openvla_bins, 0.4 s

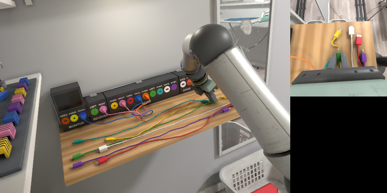R 308 11 993, 57 63 52, 44 30 -85, 14. Base. Camera 482, -15 -90 -40

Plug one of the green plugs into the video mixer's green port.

104 108 120 122 94 113 0 128 128 128
